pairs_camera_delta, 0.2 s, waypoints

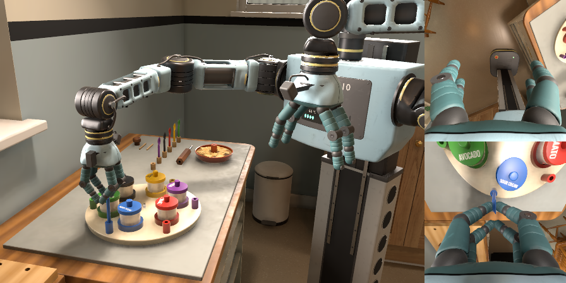R -253 125 891, -2 94 33, 98 9 -19, 0, tips 19 -9 131, 19 6 131, -19 4 130, -19 -7 130. L 172 12 666, -2 94 33, -67 -25 69, 112, tips 19 66 131, 19 -66 131, -19 -66 131, -19 66 131. Base. Camera 561, 2 -94 -33

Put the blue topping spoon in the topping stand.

R: position x=-1 y=+20 z=+7 rotation rx=+0.0 ry=+0.0 rz=+0.0 thumb thumb_x=+0 thumb_y=+12 thumb_z=-5 index index_x=+0 index_y=-19 index_z=-11 middle middle_x=+0 middle_y=-17 middle_z=-10 ring ring_x=+0 ring_y=+16 ring_z=-9 | L: position x=+0 y=+0 z=+0 rotation rx=+0.0 ry=+0.0 rz=+0.1 | base forward=+0 left=+0 turn_left=+0.0
